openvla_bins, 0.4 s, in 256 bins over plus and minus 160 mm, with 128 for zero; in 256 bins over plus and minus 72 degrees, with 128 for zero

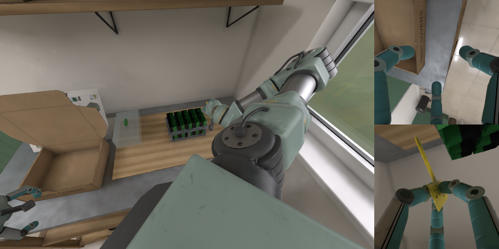R 123 -101 760, -10 -29 95, -74 -61 -26, 0, tips 0 -5 147, 10 6 145, -6 5 147. L -475 257 401, -16 42 89, 72 67 -19, 75, tips 0 46 147, 39 -23 147, -39 -23 147. Base. Head -57 48. Camera 687, 0 -67 -74

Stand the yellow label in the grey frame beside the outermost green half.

126 128 128 130 126 133 0 128 128 128 128 128 128 128 128 128 128 128 128 128 128 128 135 128 128 128 128 128 128 128 128 128 128 128 128 128 128
